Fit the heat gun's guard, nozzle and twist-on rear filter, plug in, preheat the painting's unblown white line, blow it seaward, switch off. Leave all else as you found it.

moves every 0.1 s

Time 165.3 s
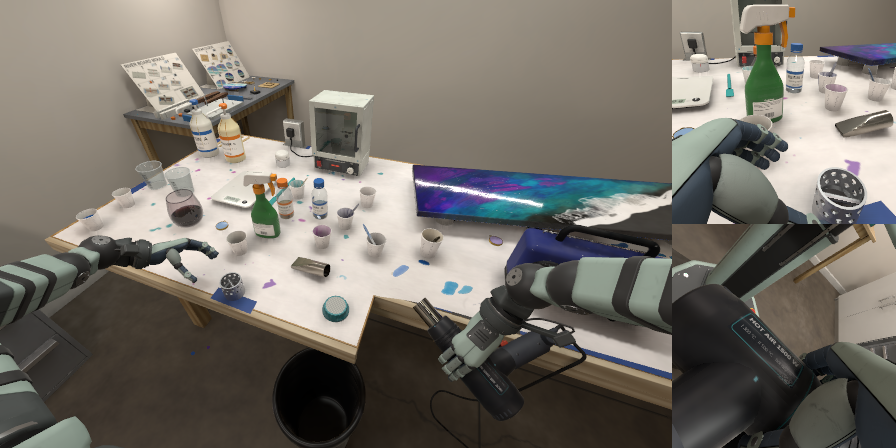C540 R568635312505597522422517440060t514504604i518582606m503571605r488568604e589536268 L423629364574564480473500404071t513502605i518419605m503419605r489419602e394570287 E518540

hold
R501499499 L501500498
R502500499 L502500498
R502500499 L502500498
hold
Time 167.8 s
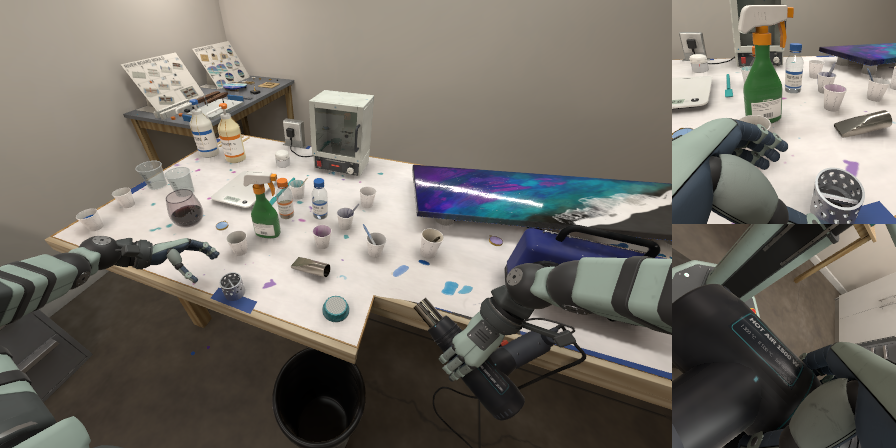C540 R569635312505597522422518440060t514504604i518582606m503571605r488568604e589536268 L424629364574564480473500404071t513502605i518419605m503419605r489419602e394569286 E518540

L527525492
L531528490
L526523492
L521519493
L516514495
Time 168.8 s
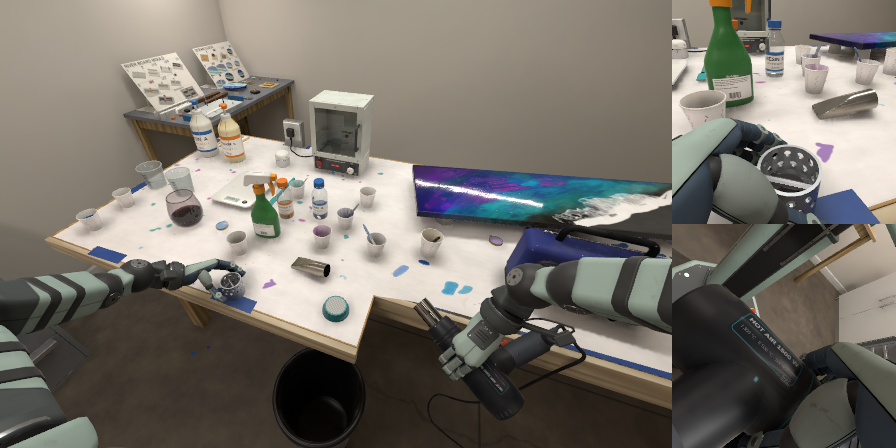C540 R569635312505597522422518440060t514504604i518582606m503571605r488568604e589536268 L439642360574564480473500404071t513502605i518419605m503419605r489419602e395571290 E518540

hold
hold
Lt500499500i500503500m500502500r500501500
Lt500496500i500506500m500505500r500505500
Lm500505500
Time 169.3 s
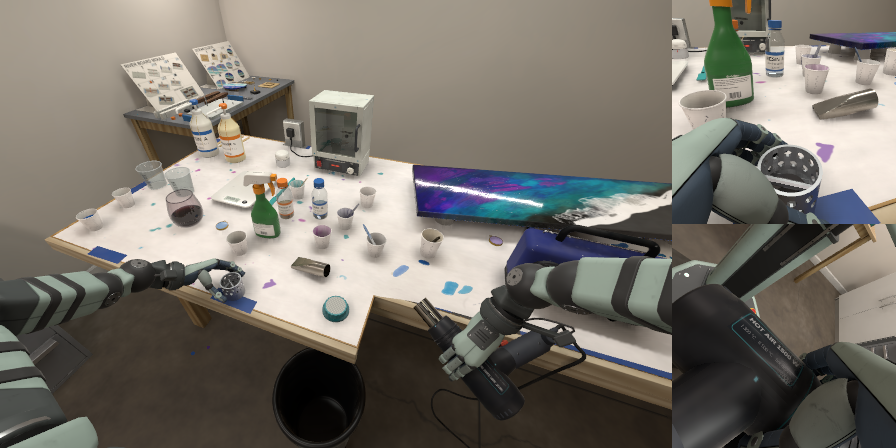C540 R569635312505597522422518440060t514504604i518582606m503571605r488568604e589536268 L439642360574564480473500404067t513501605i518422605m503421605r489420602e395571290 E518540

Lt500496500i500506500m500505500r500505500
Lt500496500i500506500m500505500r500505500
Lt500496500i500506500m500505500r500505500
Lt500496500i500506500m500505500r500505500
Lt500496500i500505500m500505500r500505500
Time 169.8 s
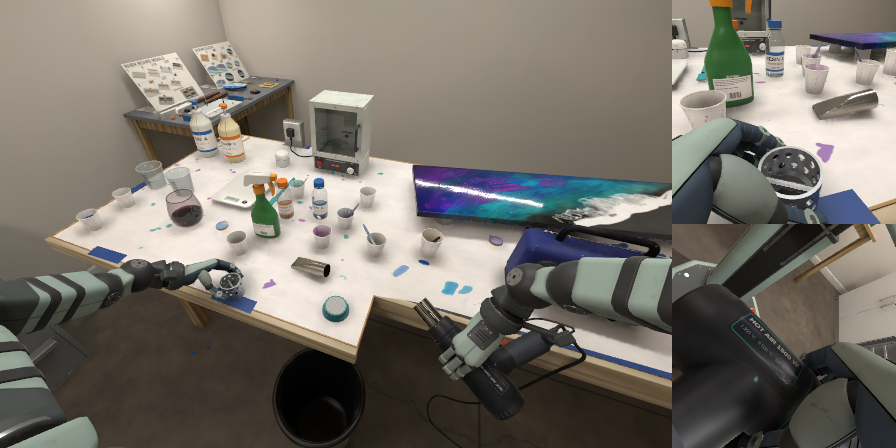C540 R569635312505597522422518440060t514504604i518582606m503571605r488568604e589536268 L439642360574564480473500404053t513495605i517431605m503429605r489428602e395571290 E518540

Lt500496500i500505500m500505500r500505500
Lt500496500i500505500m500505500r500505500
Lt499500500i500501500m500501500r500505500
Lt500489499i500505499m500502499r500505500
Lt501477497i500510499m500505499
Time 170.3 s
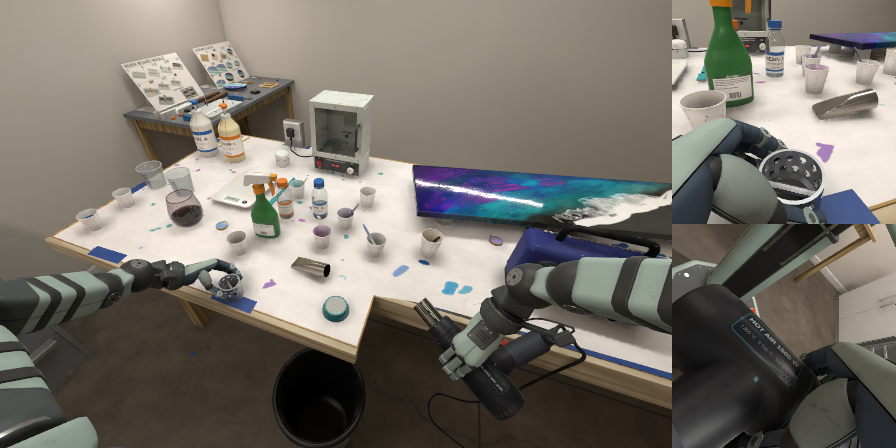C540 R569635312505597522422518440060t514504604i518582606m503571605r488568604e589536268 L439642360574564480473500404047t513493605i517435605m503432605r489435602e395571290 E518540

Lt502469494i500515497m500508498r500504499
Lt502471494r500505499
Lt501470493i499517496m500511498
hold
Lr501505499
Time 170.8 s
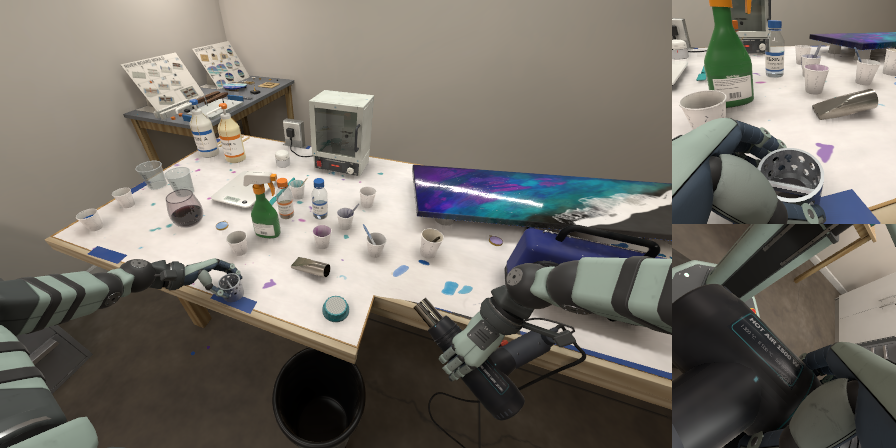C540 R569635312505597522422518440060t514504604i518582606m503571605r488568604e589536268 L439642360574564480473500404044t514491605i517435605m503433605r489435602e395571290 E518540

Lm501510498
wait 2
L501481499e501481497
L502461499
L510451500497499499500
L520458498492498497500
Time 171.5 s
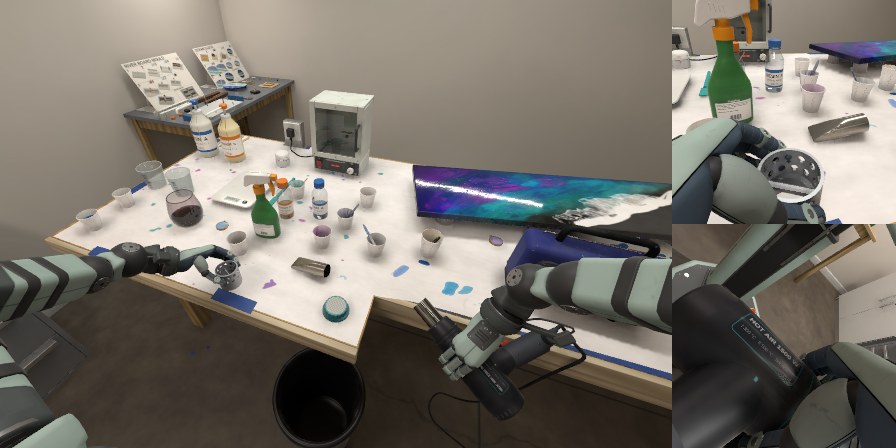C540 R569635312505597522422518440060t514504604i518582606m503571605r488568604e589536269 L442628360575563479475497403044t514491605i517435605m503433605r489435602e396562287 E518540

L532470499489496495500
L540485500486495493500
L544494500484495492500
L545497500484495492500
L545497499484495492500
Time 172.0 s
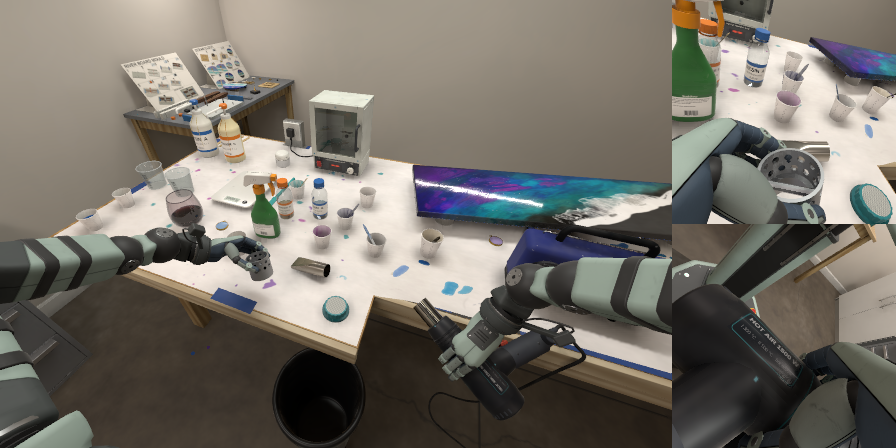C540 R568635312505597522422518440060t514504604i518582606m503571605r488568604e589536268 L463620360584545471481474405044t514491605i517435605m503433605r489435602e400557291 E518540

L546497498484495492500
L545497499484495493500
L545497499484495493500t499470493
L545497499484495492500
L545497498484494492500
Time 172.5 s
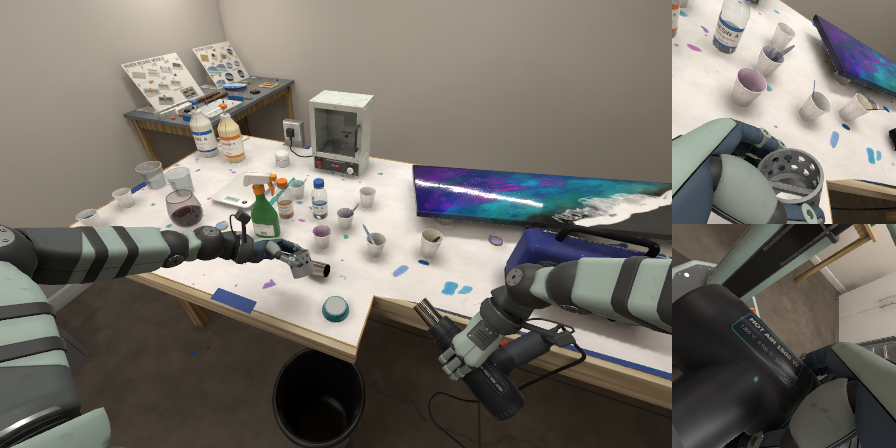C540 R568635312505597522422518440060t514504604i518582606m503571605r488568604e589536268 L487618361592524469484450415044t512491605i517435605m503433605r489435602e407558300 E518540

L545497498484494492500
L545497498484495492500
L545498498484495492500
L545498498484494493500
L545497498484494493500
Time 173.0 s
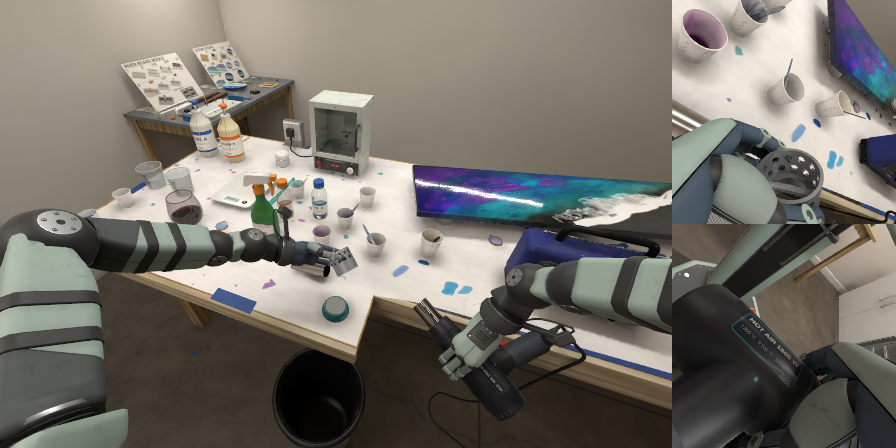C540 R568635312505597522422518440060t514504604i518582606m503571605r488568604e589536268 L511616361597502474483429431044t512491605i517435605m503433605r489435602e418561309 E518540

L546497498484495492500
L547498496484495492500
L547499493485495492500
L543503484489496495500
L537508475493497497500
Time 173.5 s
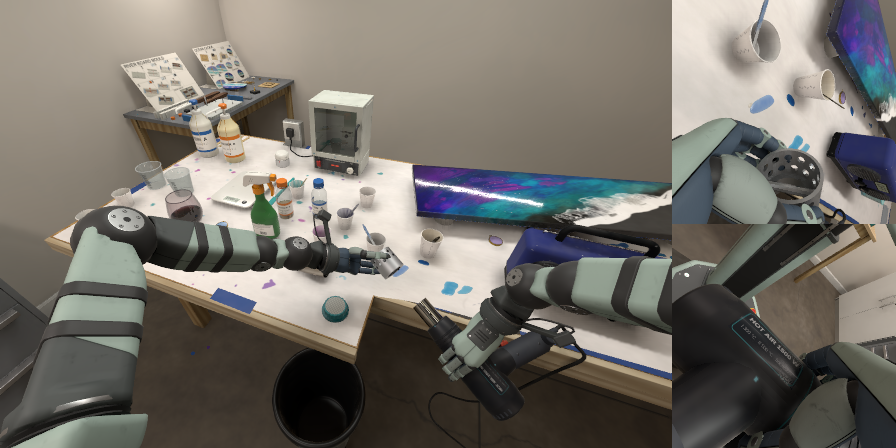C540 R568635312505597522422518440060t514504604i518582606m503571605r488568604e588536268 L534616357597485484478417449044t512491605i517435605m503433605r489435602e432565317 E518540

L527509473
L517508477
L509505486500500500500
Lt502470493
hold
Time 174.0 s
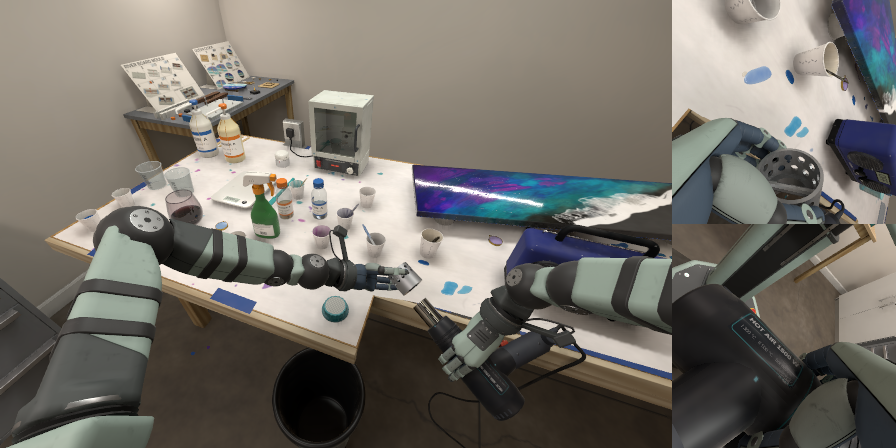C540 R568635312505597522422518440060t514504604i518582606m503571605r488568604e588536268 L541618350597484485478416450044t512491605i517435605m503433605r489435602e437567319 E518540

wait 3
L499500498
hold
hold
L502504494500501500500
L504508489
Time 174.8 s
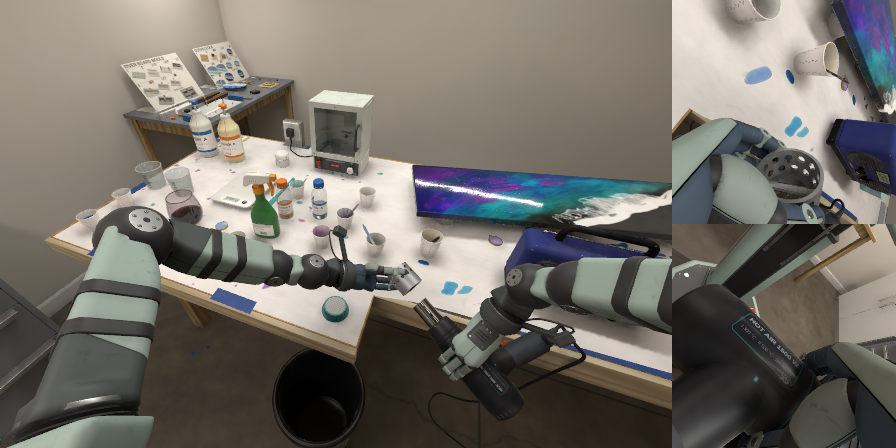C540 R568635312505597522422518440060t514504604i518582606m503571605r488568604e588536268 L541619349597484485478416450044t513491605i517435605m503433605r489435602e437567319 E518540

L505510486500502501500
L505509487
L503506491500501500500
hold
hold
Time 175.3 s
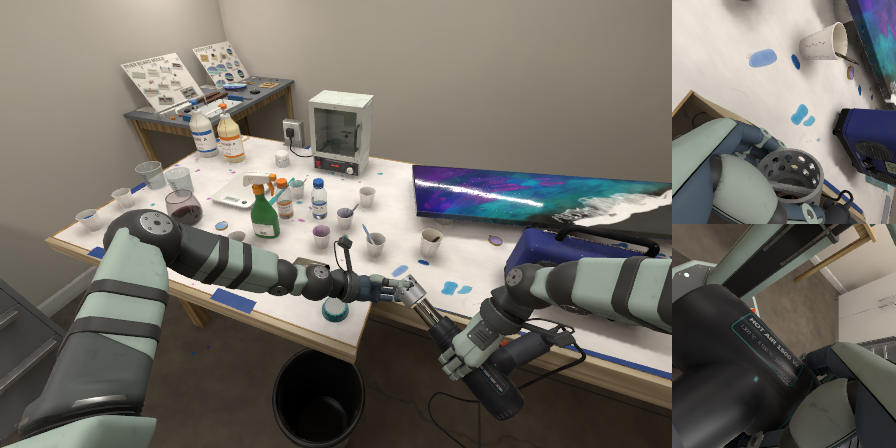C540 R568635312505597522422518440060t514504604i518582606m503571605r488568604e588536268 L543622345597484483477416451044t513491605i517435605m503433605r489435602e438568320 E518540

hold
L501500498
L502500496
hold
L500500498501500500500
L500500499
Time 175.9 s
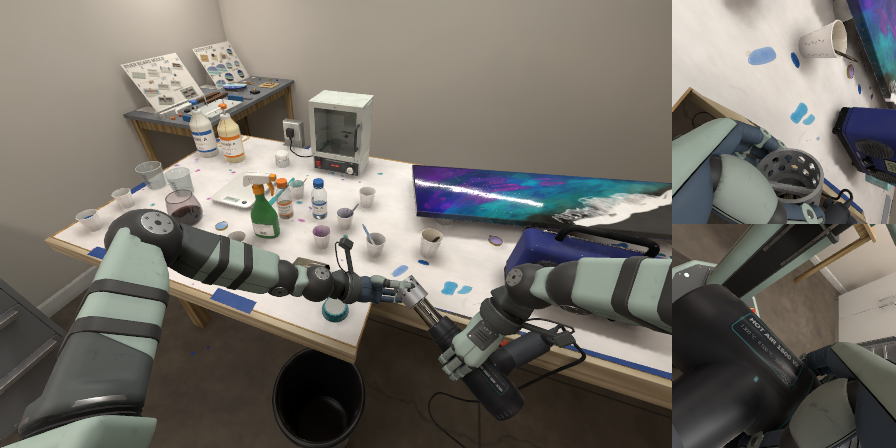C540 R568635312505597522422518440060t514504604i518582606m503571605r488568604e588536268 L544622344597484483478416451044t513491605i517435605m503433605r489435602e439568320 E518540

hold
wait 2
L500501498
L501502497
L501502496
L501501496
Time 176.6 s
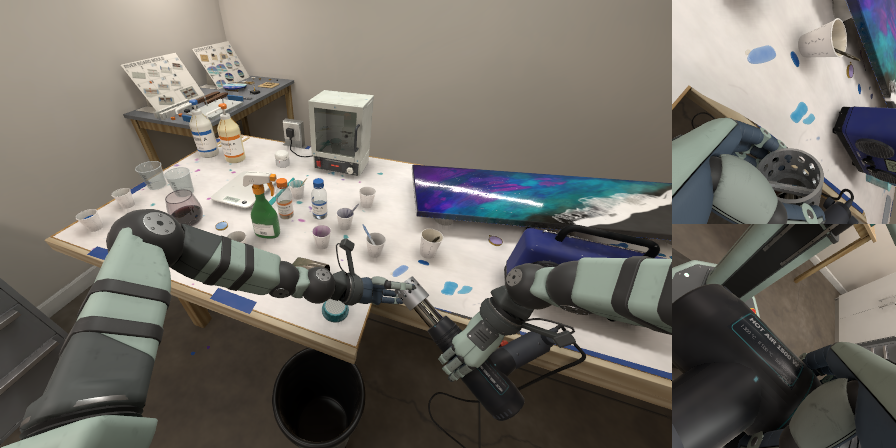C540 R568635312505597522422518440060t514504604i518582606m503571605r488568604e588536268 L544622343597484483478416450044t513491605i517435605m503433605r489435602e439569320 E518540

L501501496
L501501496
L501501497
hold
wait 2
L500501498
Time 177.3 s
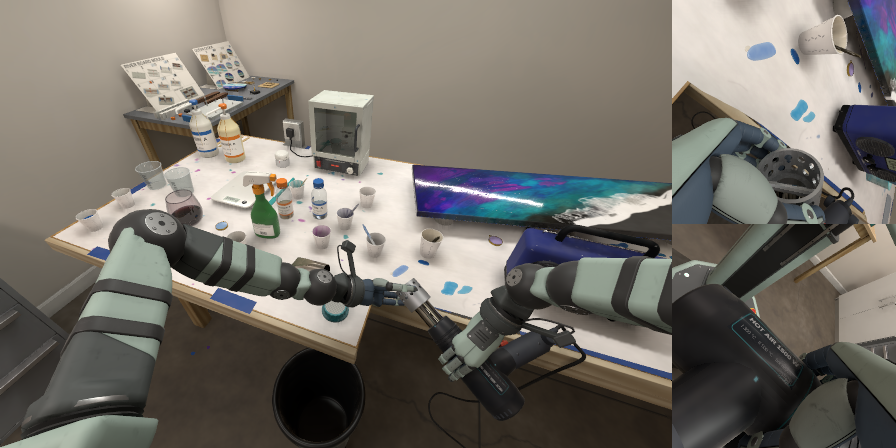C540 R568635312505597522422518440060t514504604i518582606m503571605r488568604e588536268 L545623343597484482478416450044t513491605i517435605m503433605r489435602e440569320 E518540

L502501496
L503502495
L503502495
L503502494
L503502494
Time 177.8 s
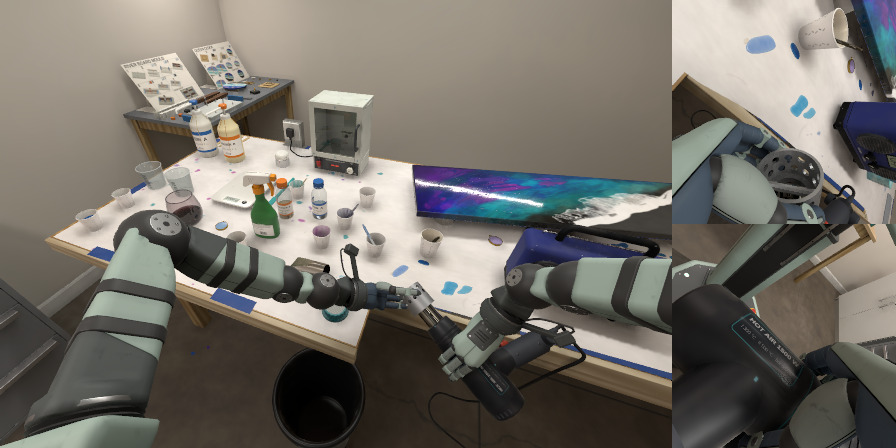C540 R568635312505597522422518440060t514504604i518582606m503571605r488568604e588536268 L547624340597484482478416450044t513491605i517435605m503433605r489435602e441569320 E518540

L503502494
L503502495
L503502494
L503502494
L503502494
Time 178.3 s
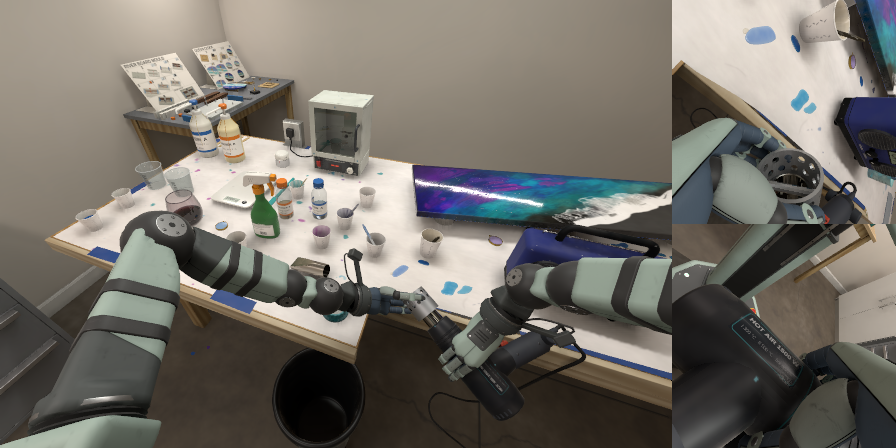C540 R568635312505597522422518440060t515504604i519582606m503571605r488568604e588536268 L548624338597484482478416450044t513491605i517435605m503433605r489435602e442570321 E518540

L503502495
L503502494
L503502493
L503502493
L504503493
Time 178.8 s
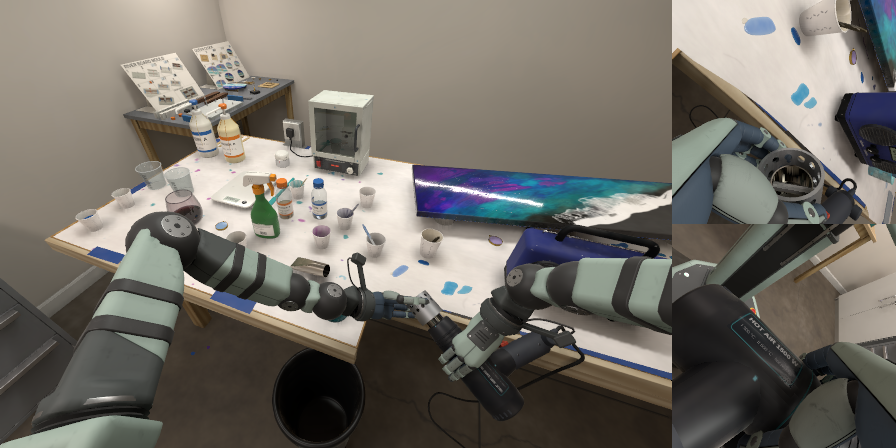C540 R568635312504597523422517440060t515504604i519582606m503571605r488568604e588536268 L550625336597484482477416450044t515491605i517435605m503433605r490436602e444570321 E518540

L503502495
L503502494
L503502494
L503502494
L503502494
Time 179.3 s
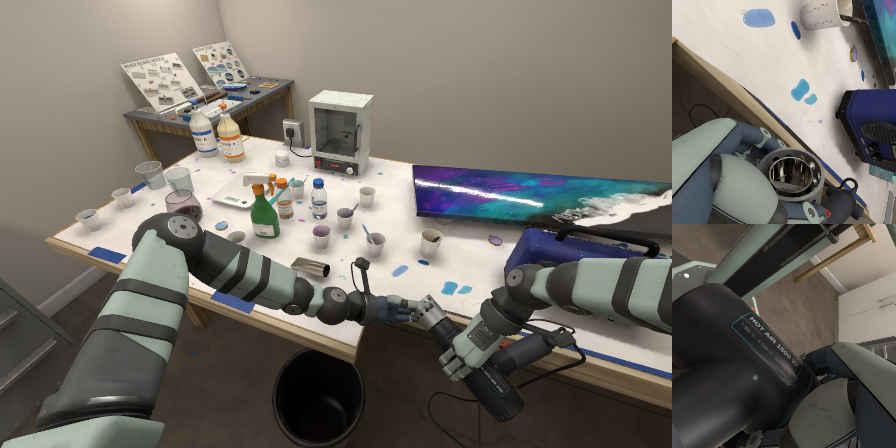C540 R568635312505597522422517440060t516504604i519582606m503571605r488568604e588536268 L552626334597484483478416450044t515491605i517435605m503433605r490436602e445571321 E518540

R499498500 L503502493
L504502492
L504503491
L505503490
L505503489
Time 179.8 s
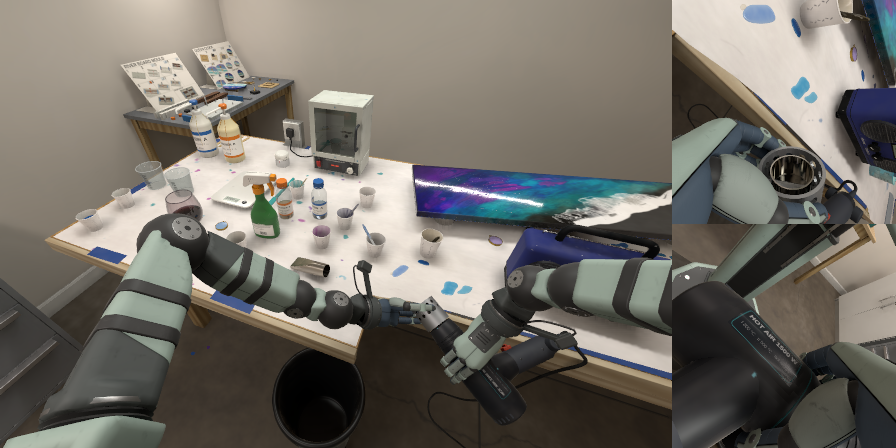C540 R569636311505598522422517440060t518504604i519582606m503571605r489567604e588536268 L553627333597484484478417449044t516491605i518435605m504433605r490436602e446572322 E518540

L506503488
L506504487
L507504487
L507504486
hold
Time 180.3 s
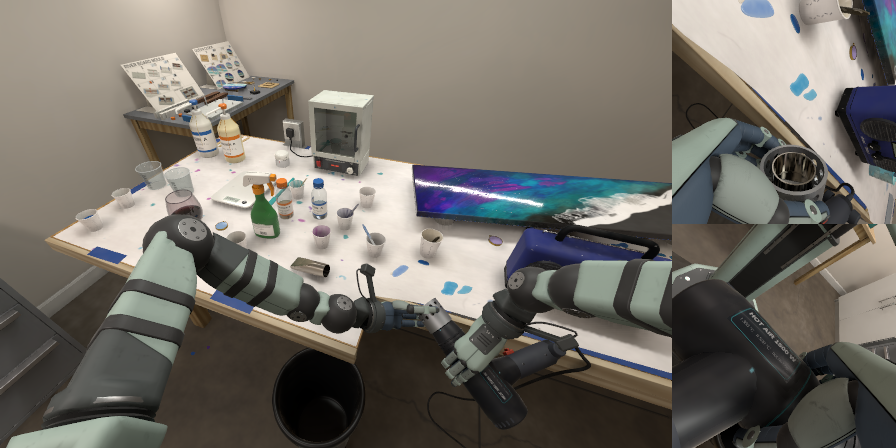C540 R569636310505598521422517440059t520506604i520583606m503571605r489567604e589536268 L554627332597484484478417449044t518491605i518435605m504433605r490436602e448573322 E518540

L505503487
L504503488
hold
hold
L502503491
L500502493
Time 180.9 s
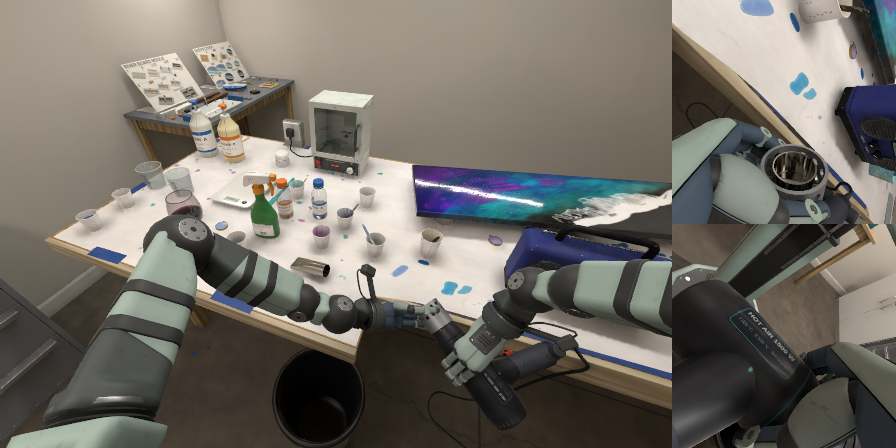C540 R569636310505598521422517440059t520506604i520583606m503571605r489567604e589536268 L554627332597484484478417449044t518491605i518435605m504433605r490436602e448573322 E518540

L499501496
L498501497t497470493r500503500
L497501498
L497500499
hold
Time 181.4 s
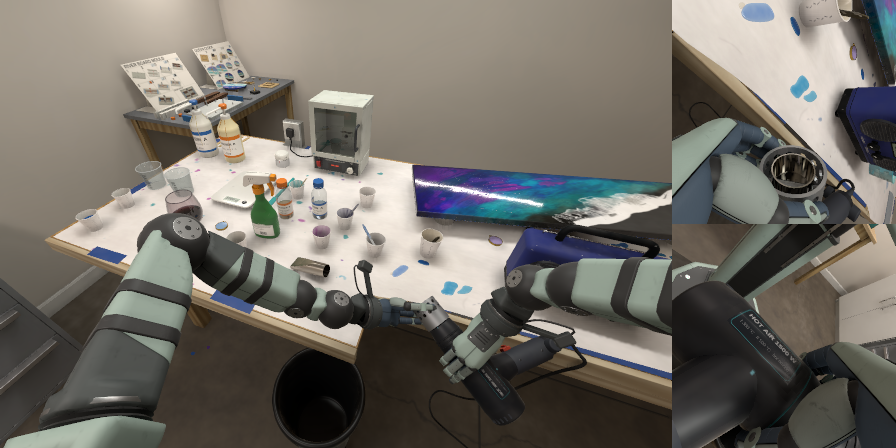C540 R568636311505597522422517440059t518506604i519583606m503571605r489567604e588536268 L553626333597484483478416450044t517491605i518435605m504433605r490435602e447572322 E518540

hold
hold
hold
Lt500470493r500504499
hold
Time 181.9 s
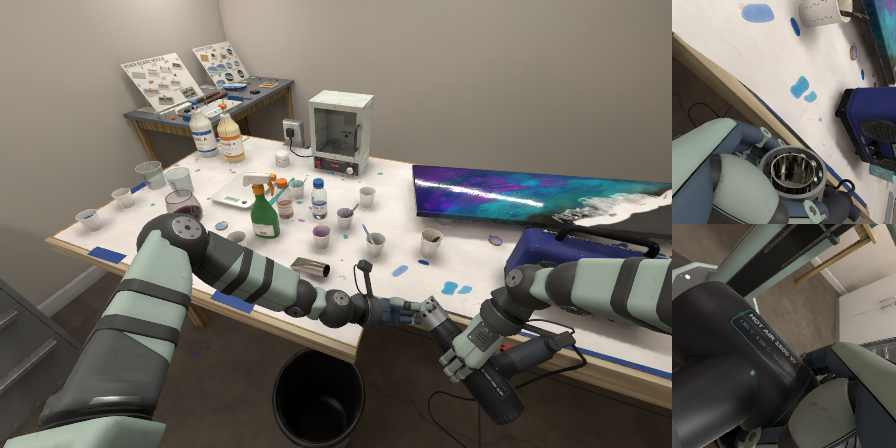C540 R568636311505597522422517440059t518506604i519583606m503571605r489567604e588536268 L553626333597484483478416450044t517491605i518435605m504433605r489435602e447572322 E518540

hold
hold
L498501499
L496500501
hold
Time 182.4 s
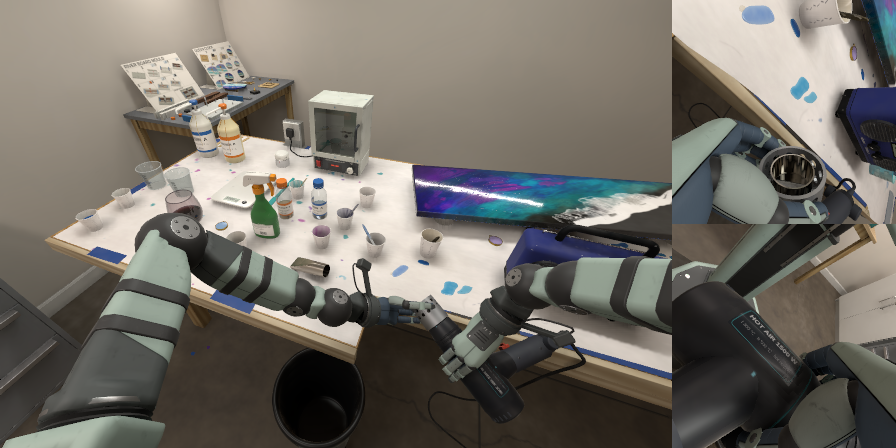C540 R568635312505597522422517440059t517506604i519583606m503571605r488567604e588536268 L552626334597484483478416450044t516491605i518435605m503433605r489435602e446571322 E518540

hold
hold
hold
hold
L498500500
Lt502470493
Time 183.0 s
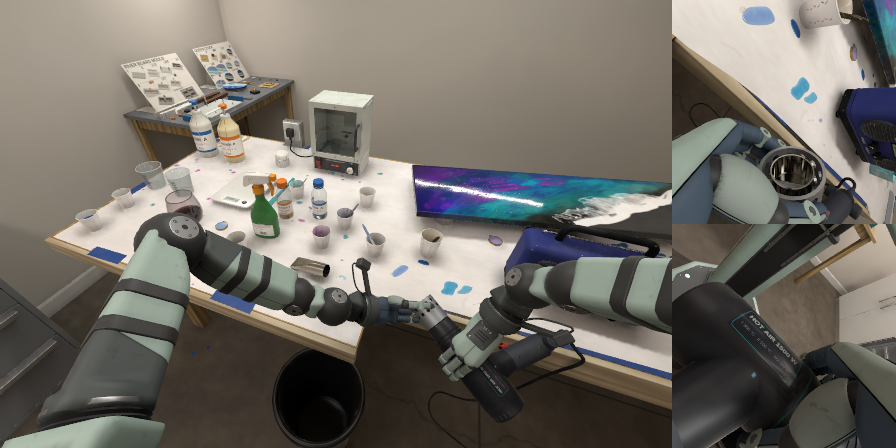C540 R568635312505597522422518440059t516506604i519583606m503571605r488568604e588536268 L552626334597485482478416450044t516491605i518435605m503433605r489435602e446571322 E518540

L498500500
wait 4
Lt501484498i500509499m500505499r500502500
Lt500501500i500501500m500501500r500500501
Li500499500m500499500r500499500
hold
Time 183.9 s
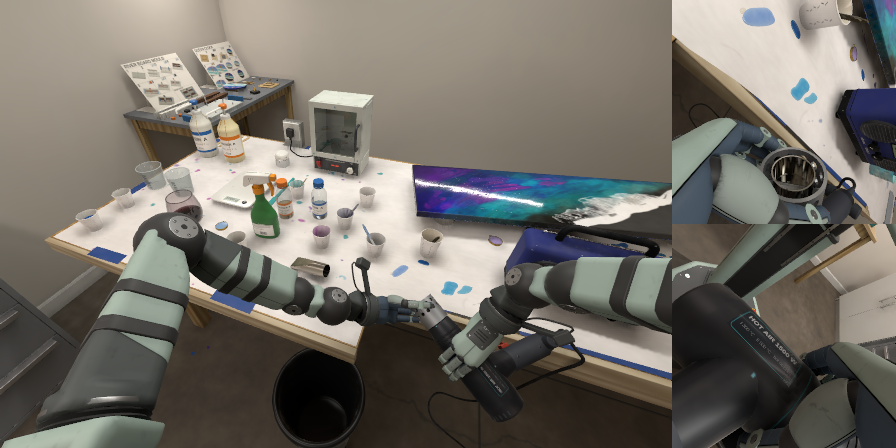C540 R568635312505597522422518440059t516506604i519583606m503571605r488568604e588536269 L552626334597484482478416450048t516494605i518433605m503432605r489434602e446571321 E518540

Lt500499500i500499500m500499500r500499499
Lt501500500i500499500m500499500r500498500
Lt500504500i500495500m500495500r500495500
L499501499t498506500i500491500m500492500r500491500
Lt497509499i500489500m500489500r500489500
Lt497507500i500490500m500491500r500489500
R499498499501500499500 Lt498503500m500495500
